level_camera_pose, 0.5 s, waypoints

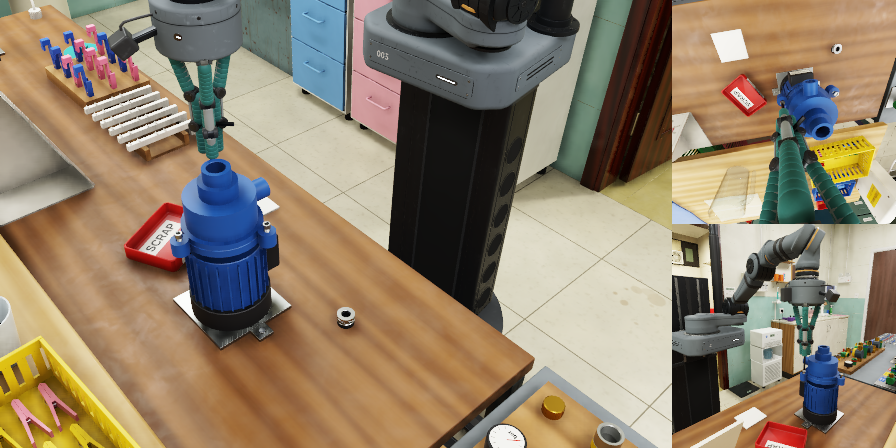R -155 503 757, -1 100 -1, 97 0 -26, 4. Base. Camera 732, 1 64 77, 100 -1 0
R461626439499600499597500474004 B500500500

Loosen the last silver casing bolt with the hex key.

R461627439499600499545500411000
